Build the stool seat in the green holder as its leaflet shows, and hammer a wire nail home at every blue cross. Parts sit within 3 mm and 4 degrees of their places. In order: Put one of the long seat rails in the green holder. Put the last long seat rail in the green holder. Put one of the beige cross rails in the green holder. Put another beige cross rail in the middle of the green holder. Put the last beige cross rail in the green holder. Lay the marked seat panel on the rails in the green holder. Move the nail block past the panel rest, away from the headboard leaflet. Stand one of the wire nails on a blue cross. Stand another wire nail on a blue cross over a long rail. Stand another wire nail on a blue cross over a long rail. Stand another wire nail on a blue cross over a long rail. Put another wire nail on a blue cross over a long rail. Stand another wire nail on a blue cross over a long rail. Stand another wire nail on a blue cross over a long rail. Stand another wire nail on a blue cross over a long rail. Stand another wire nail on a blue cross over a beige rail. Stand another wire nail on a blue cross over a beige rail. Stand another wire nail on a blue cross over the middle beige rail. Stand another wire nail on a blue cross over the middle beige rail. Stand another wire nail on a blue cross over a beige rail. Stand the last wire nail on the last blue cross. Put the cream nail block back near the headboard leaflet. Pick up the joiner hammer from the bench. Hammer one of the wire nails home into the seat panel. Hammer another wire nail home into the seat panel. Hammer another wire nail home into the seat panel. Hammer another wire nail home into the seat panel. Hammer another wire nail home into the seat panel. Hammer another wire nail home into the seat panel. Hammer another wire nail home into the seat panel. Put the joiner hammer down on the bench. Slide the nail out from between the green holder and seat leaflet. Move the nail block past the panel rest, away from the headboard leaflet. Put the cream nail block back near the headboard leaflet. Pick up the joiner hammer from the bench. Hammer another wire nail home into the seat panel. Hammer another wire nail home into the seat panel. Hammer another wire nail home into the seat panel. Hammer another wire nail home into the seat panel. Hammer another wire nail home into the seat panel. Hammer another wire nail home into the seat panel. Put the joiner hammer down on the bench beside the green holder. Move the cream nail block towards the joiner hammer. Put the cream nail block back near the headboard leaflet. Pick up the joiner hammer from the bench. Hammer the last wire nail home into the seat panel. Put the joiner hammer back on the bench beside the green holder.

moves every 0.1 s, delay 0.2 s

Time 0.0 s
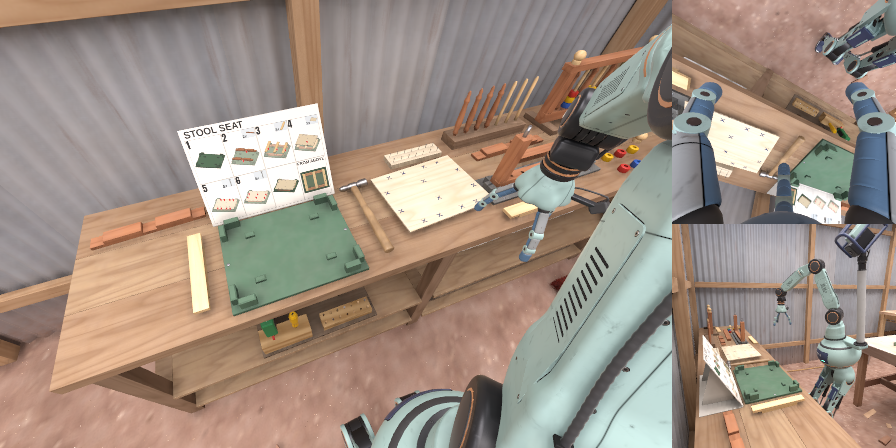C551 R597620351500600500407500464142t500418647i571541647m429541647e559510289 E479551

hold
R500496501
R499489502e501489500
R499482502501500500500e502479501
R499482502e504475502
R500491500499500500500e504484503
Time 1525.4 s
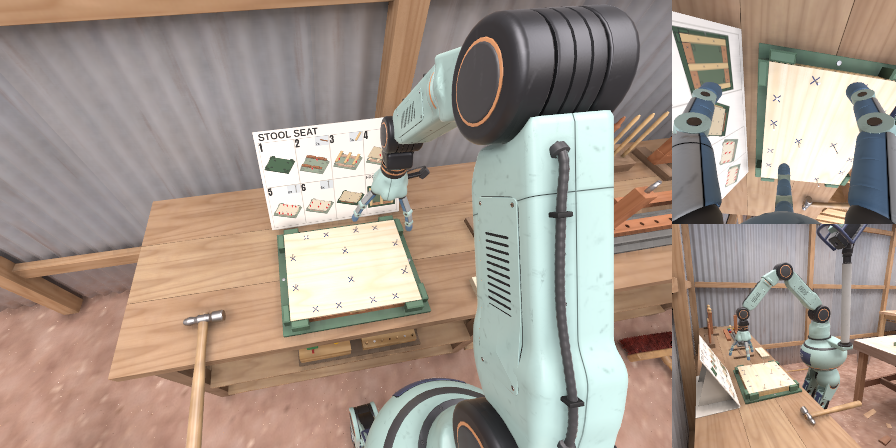C554 R531652376499600501476501403142t500418647i571541647m429541647e542530314 E490554

R500484493500530500500
R500483493500532500500
R500482492499534500500
R500481491499536500500
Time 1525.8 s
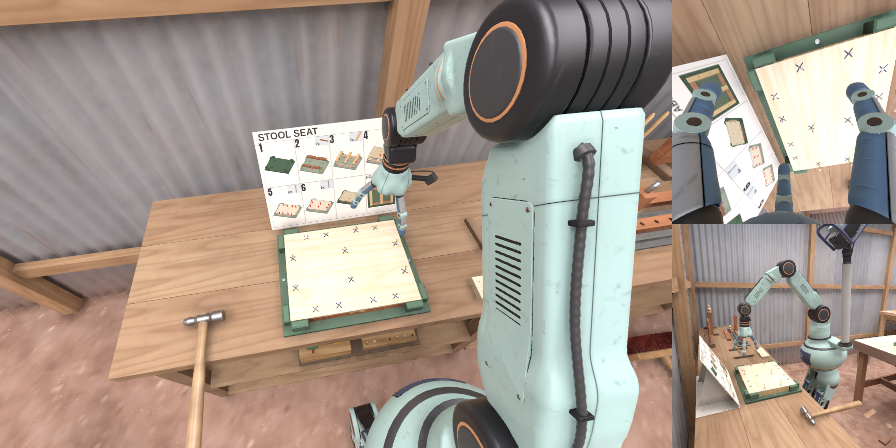C554 R531647374499600501442501418142t500418647i571541647m429541647e542525309 E490554

R500481491499537500500
R500481490499539500500
R500480489499540500500
R501480489499540500500
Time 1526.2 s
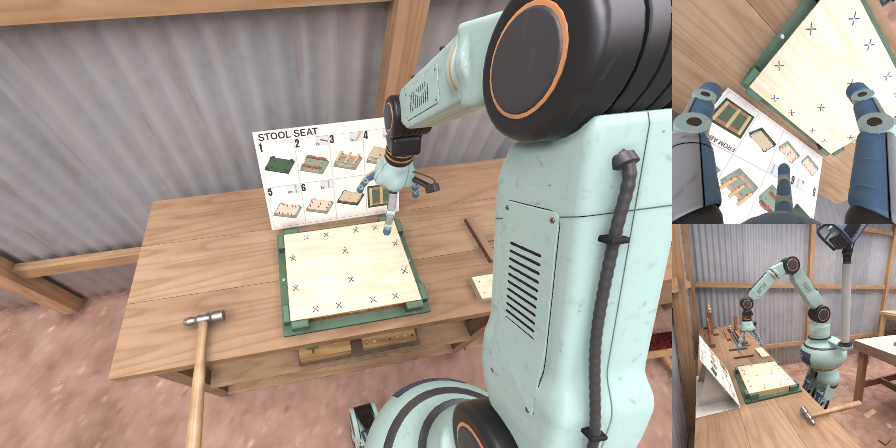C554 R531637370499600501406500467142t500418647i571541647m429541647e543520303 E490554

R501481489500539500500
R501482488500538500500
R501483488499538500500
R501484489499537500500
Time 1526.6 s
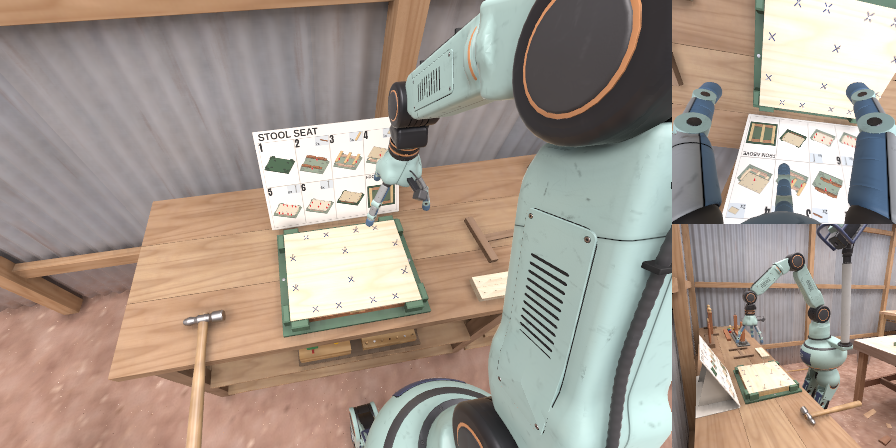C554 R532629364500600501403499526142t500418647i571541647m429541647e543515296 E490554

R501485489499534500500
R501486489500532500500
R500487490500530500500
R500488491499527500500
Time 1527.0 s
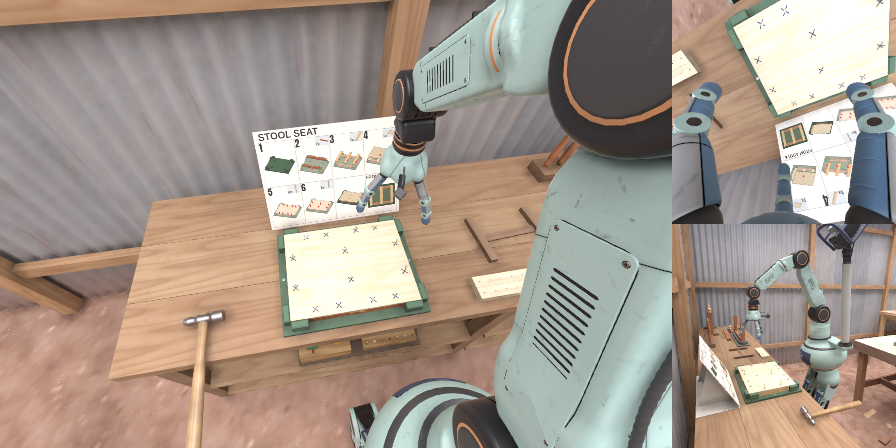C554 R532622359500600500431500572142t500418647i571541647m429541647e544511289 E490554

R501490492499524500500
R501492493500520500500
R501493494500517500500
R500494495500513500500
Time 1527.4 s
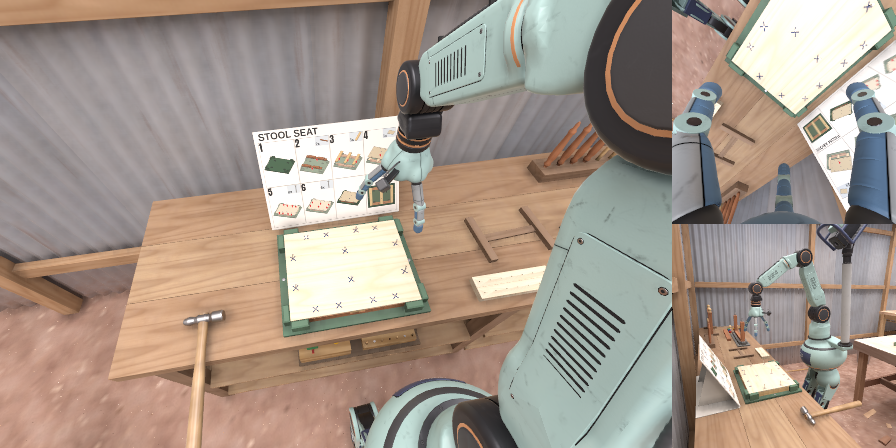C554 R533617356500600500464500593142t500418647i571541647m429541647e545509283 E490554

R500496497500509500500
R500499499499505500500
R500500500
R500500500
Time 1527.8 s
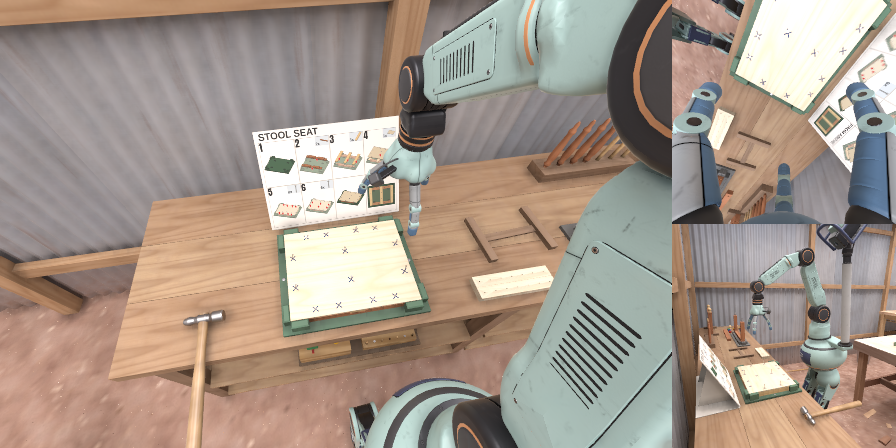C554 R533615354500600500482500598142t500418647i571541647m429541647e546507280 E490554

hold
hold
R510500495t500511500i491494500m510494500
R521500489t500512500i490494500m511494500
R532500482t500511499i491494499m509495499
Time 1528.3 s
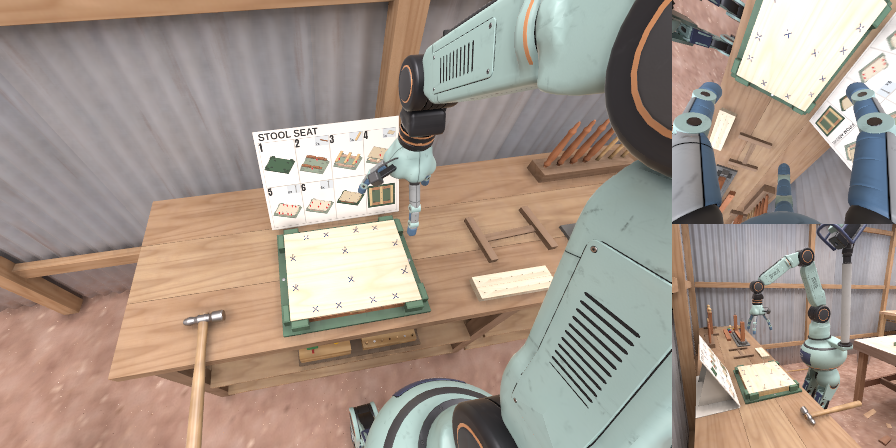C554 R533615353500600500482500598142t500418647i571541647m429541647e546507280 E490554

R540500478t500507499i491495499m508495499
R548499474t500506500i491495500m508495500
R554500471t500505500i495498500m504497500
R556500470500501499500t500506500i496498500m504498500
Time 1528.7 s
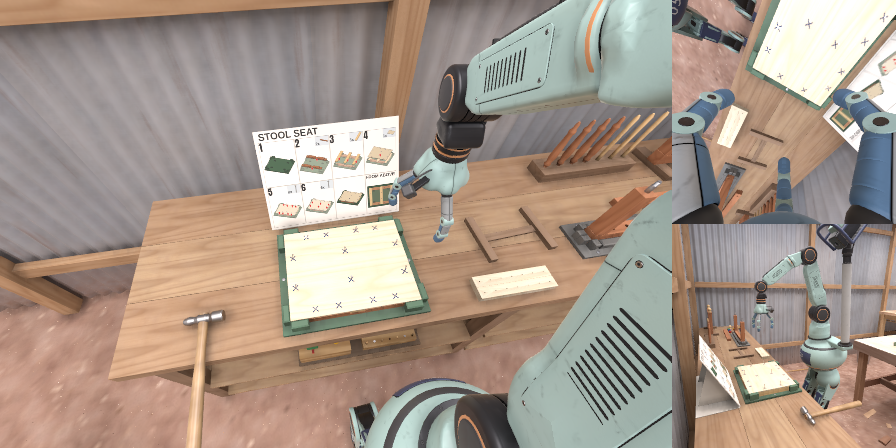C554 R548615345499600500482500598118t500433646i557533646m442533647e549505274 E490554

R555502470t500498500i495497500m505497500
R552511472500500499500t500499500i499499500m502499500
R547524475t500501500i500499500
R533541482t500505500i496498500m504498500
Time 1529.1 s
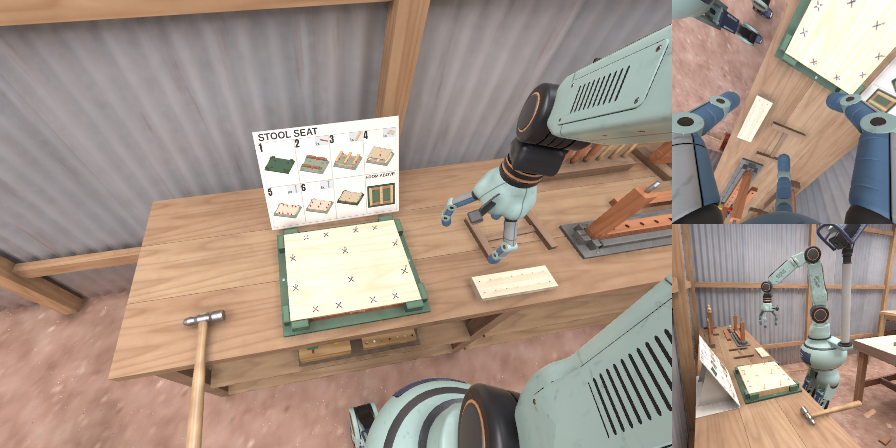C554 R573616333499600501483499599106t500436647i551530647m448530647e552503265 E490554

R519554490t500503500i501501500m499500500
R508560497i501501500
R502561500
R500556500m499501500
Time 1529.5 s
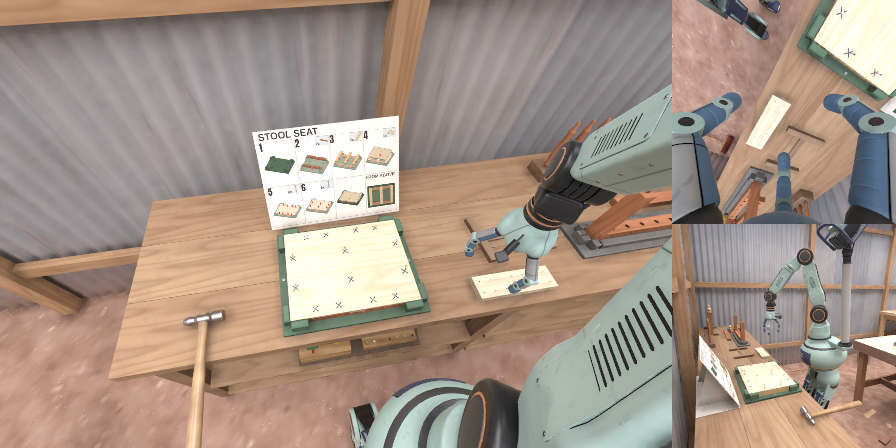C554 R585635326499600500483500599102t500439647i550529647m449529647e558505273 E490554

R499547500
R499536500
R499525500
R500512499
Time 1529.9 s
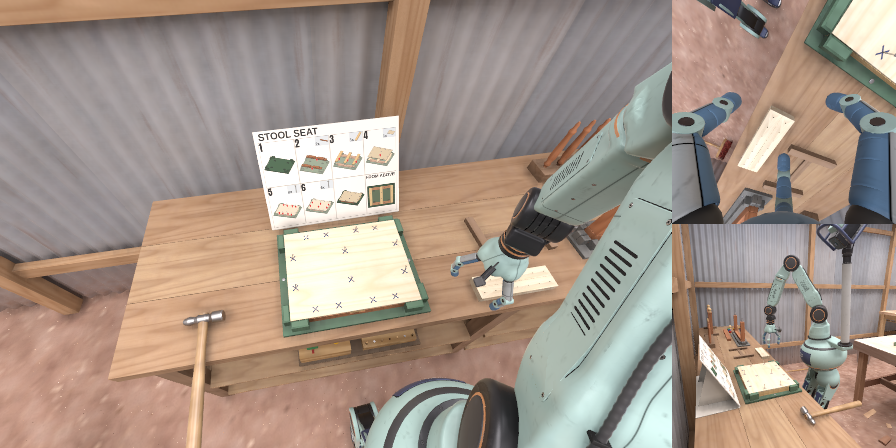C554 R585657326500600500483500598105t500439647i552530647m448530647e567515293 E490554

R500504499
R500500500
hold
hold
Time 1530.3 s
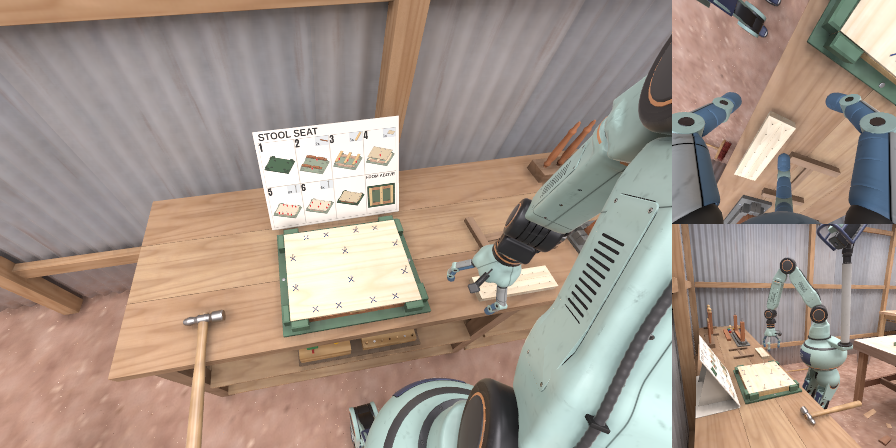C554 R585662326500600500483500598105t500439647i552530647m448530647e569518298 E490554

hold
B500498500
B501494500
B503488500
B505481500
B507476500
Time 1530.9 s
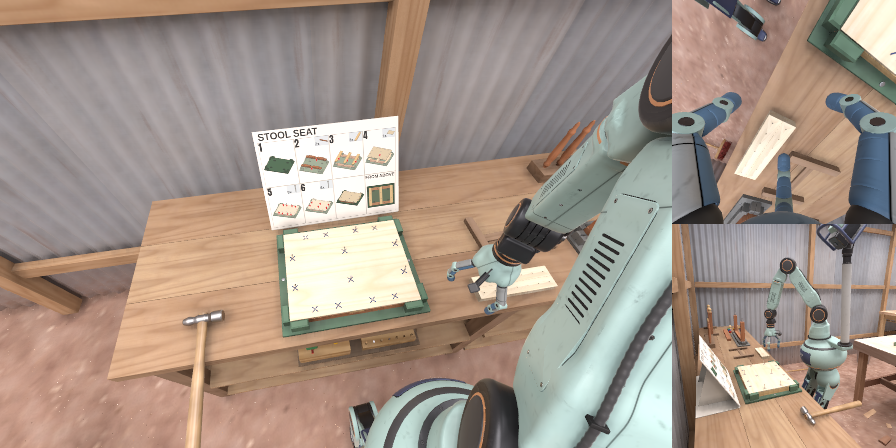C554 R585662326500600500483500598105t500439647i552530647m448530647e570518298 E490554

B508472500
B508469501
B508466501
B508465500
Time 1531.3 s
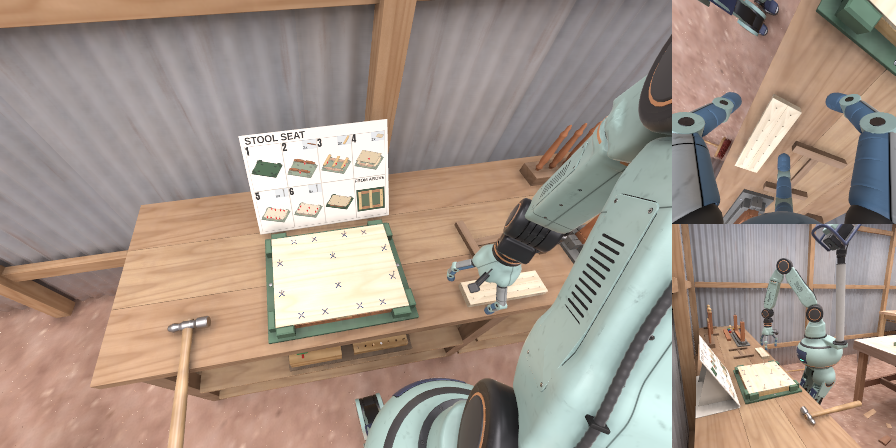C554 R585662326500600500483500598105t500439647i552530647m448530647e569518298 E490554

B509466500
B509468500
B508471500
B506475500
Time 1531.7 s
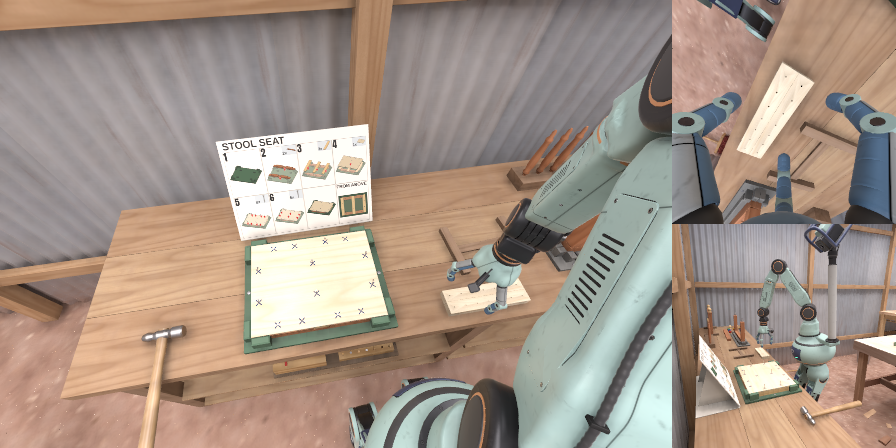C554 R585662326500600500483500598105t500439647i552530647m448530647e569518298 E490554

B505480501
B503486501
B502493500
hold
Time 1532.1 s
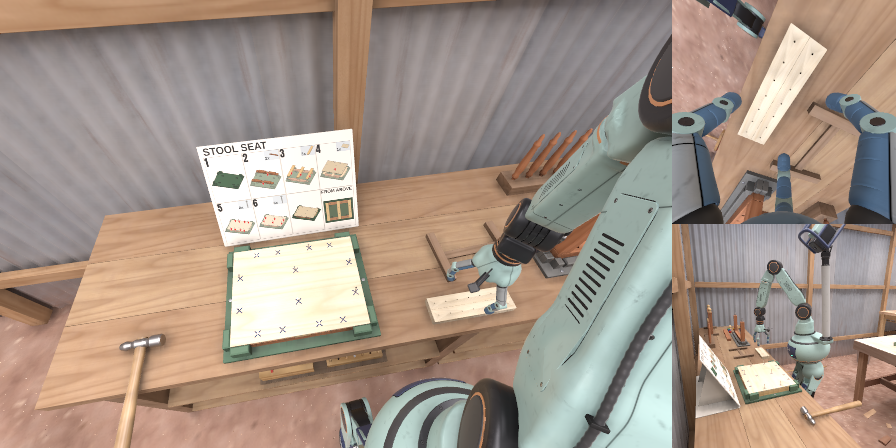C554 R585662326500600500483500598105t500439647i552530647m448530647e569518298 E490554

hold
hold
hold
hold
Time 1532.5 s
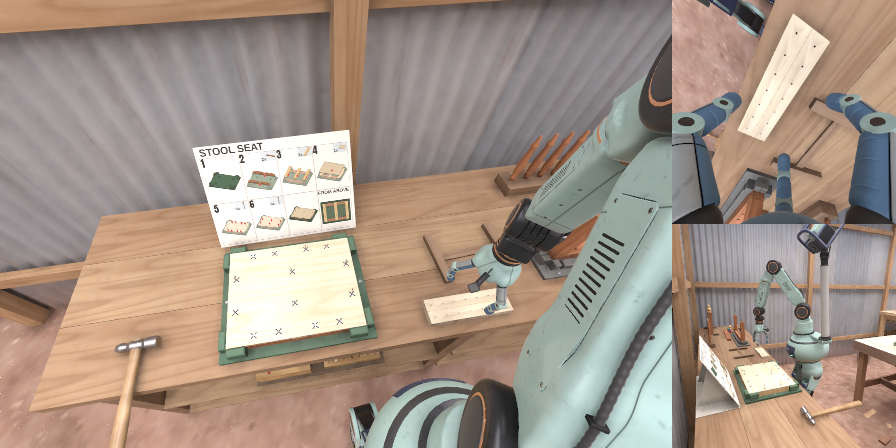C554 R585662326500600500483500598105t500439647i552530647m448530647e569518298 E490554

R502510501
R503520501
R503524501
R502521500
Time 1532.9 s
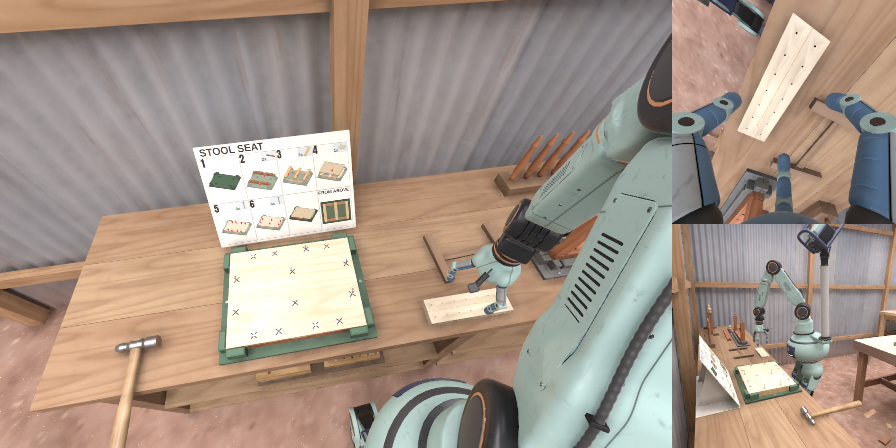C554 R586664326500600500483500599105t500439647i552530647m448530647e570520300 E490554

R500512500
hold
R500500500
hold
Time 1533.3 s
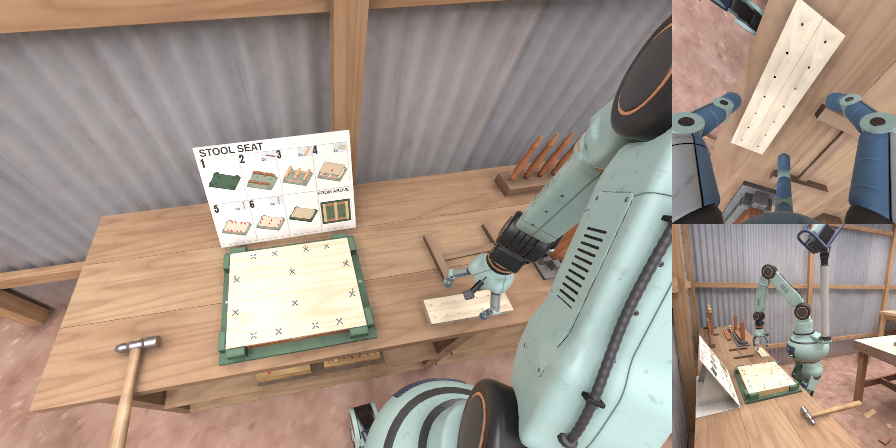C554 R586672326500600500483500599105t500439647i552530647m448530647e573526306 E490554

hold
hold
R500507500
R500515500
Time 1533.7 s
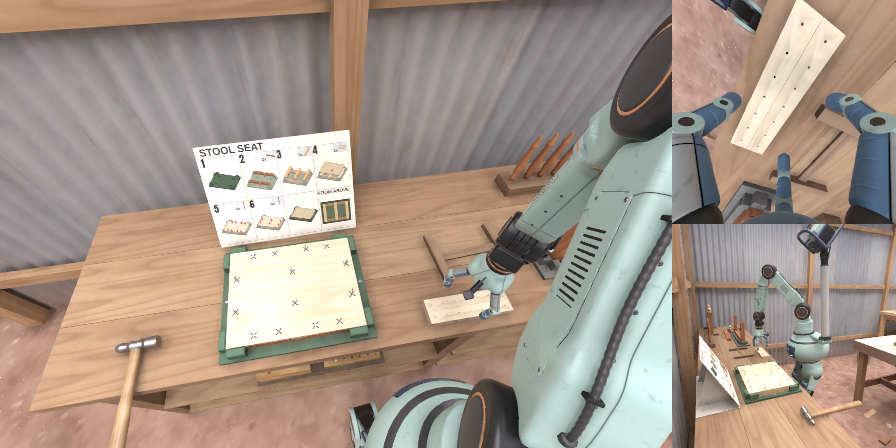C554 R586672326500600500483500598105t500439647i552530647m448530647e573526306 E490554

R500517500
R500516500
R499515500
R499514500
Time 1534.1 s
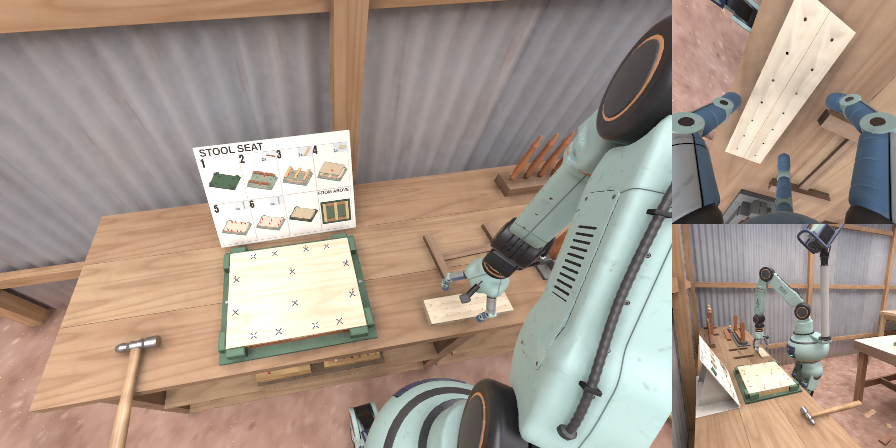C554 R586678326500600500483500598105t500439647i552530647m448530647e575530310 E490554

R500513501
R500512501
R500508501
hold
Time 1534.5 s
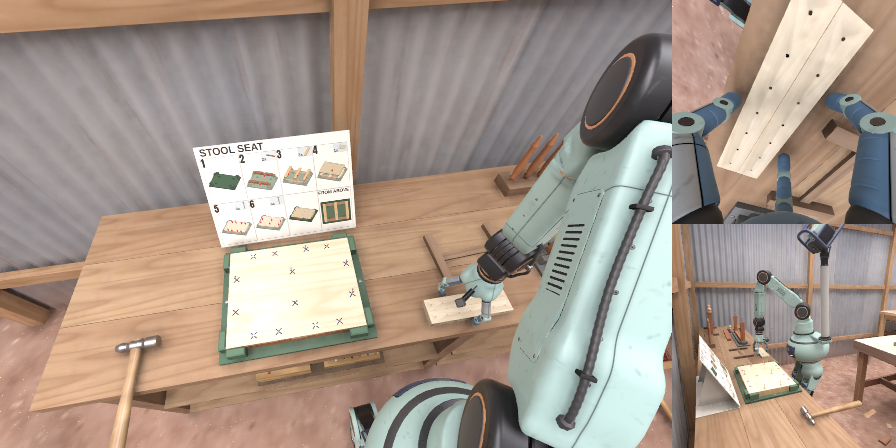C554 R586684326500600500483500598105t500439647i552530647m448530647e577535315 E490554

hold
hold
Rt500506500i496497500m504498500
hold
Ri496497500m504498500
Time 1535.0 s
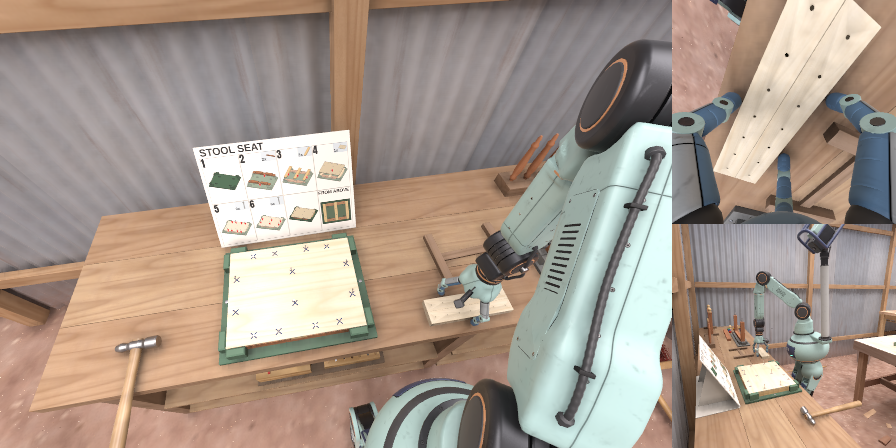C554 R586686327500600500483500598105t500439647i552530647m448530647e577537316 E490554

Rt500498500i495498500m504498500
Ri496498500m504498500
Rm504498500
Rt500506500i493496500m507496500
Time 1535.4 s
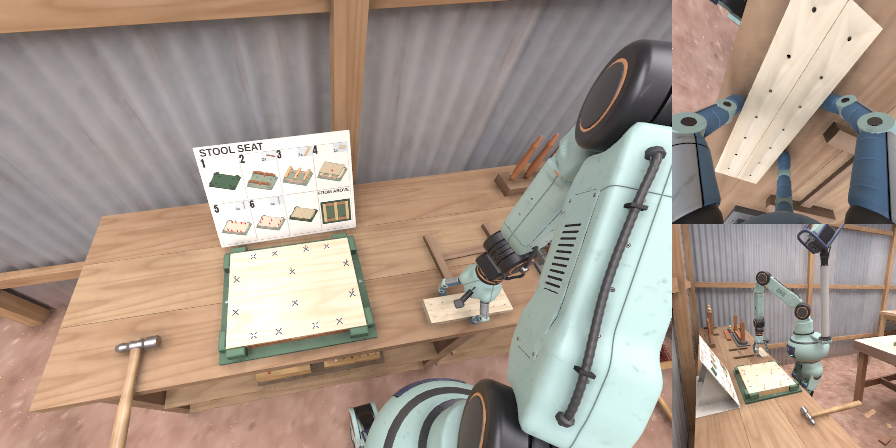C554 R586686326500600500483500598095t500443647i548527647m452528647e577537316 E490554

Rt500506500i499499500m502499500
Rt500506500
Rt500505500i494497499m506496499
Rt500510500i485492498m514492498
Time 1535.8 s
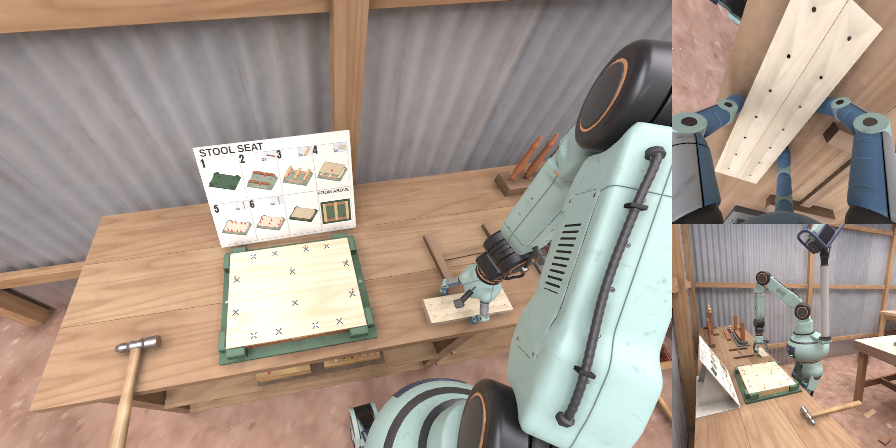C554 R586686327500600500483500598088t500444647i543525647m457525647e577537316 E490554

Rt500518498i476486494m524486494
Rt500521497i478486494m522486494
Rt500523496i485485495m516485495
Rt500521497i495486498m505487498
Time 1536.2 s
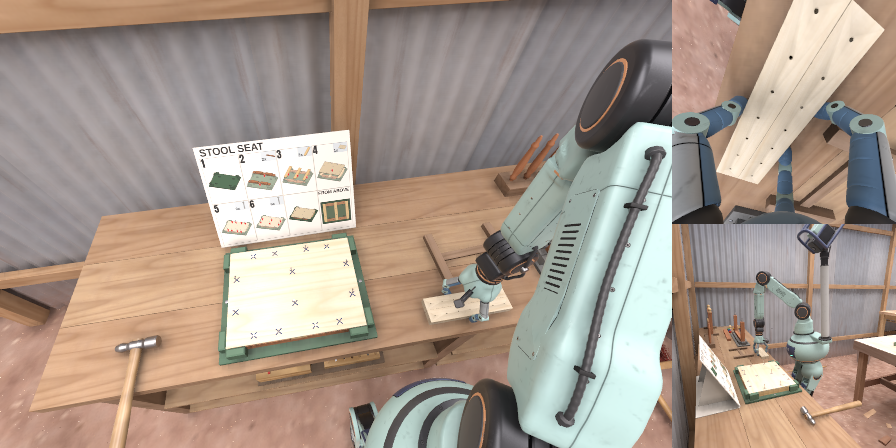C554 R586686327500600500483500598073t500447647i533522645m467523646e577537316 E490554

Rt500517498i504488500m495489500
Rt500523497i498483498m502483498
Rt500527495i495481496m505481496
Rt500526496i495480496m505481496
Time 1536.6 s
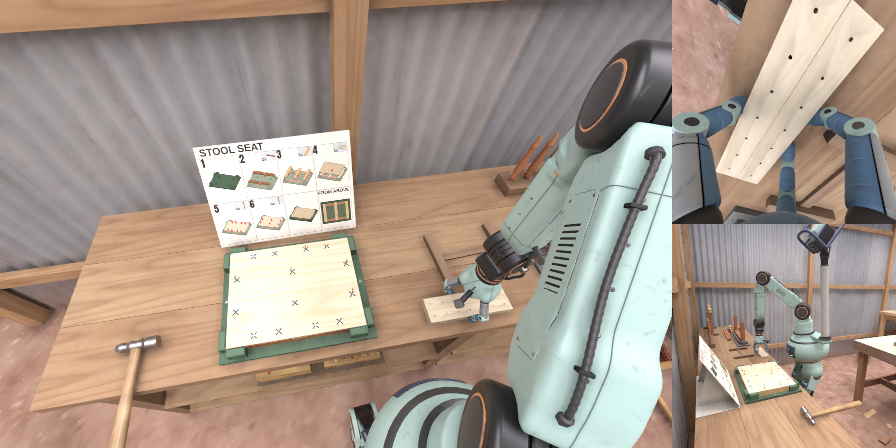C554 R586686326500600500483500598064t500447647i526521645m474521645e577537316 E490554

Ri496480496m504481496
Ri486486494m514486494
Rm514487494
hold
R500495500
R500487500i493485496m506485496
R500476500
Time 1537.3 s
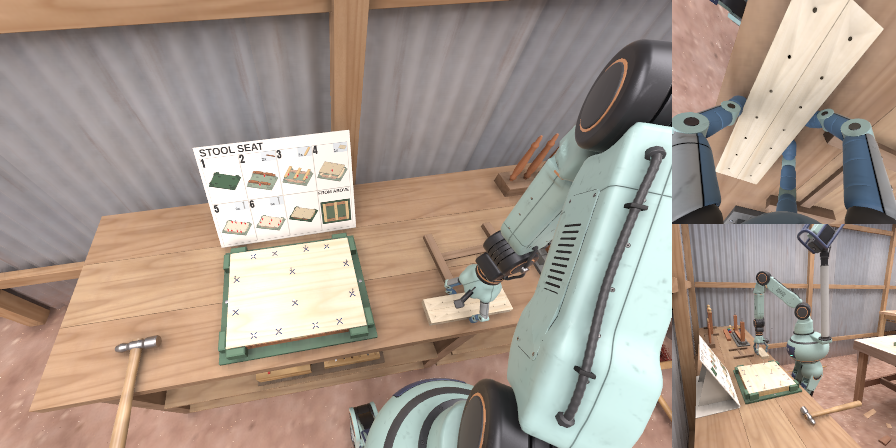C554 R586686326500600500483500598058t500447647i520521644m480521644e577537316 E490554

R500466500i496484496m504485497
R501458500499502500500m503484496
R502452503499505500500
R503461509500511500500
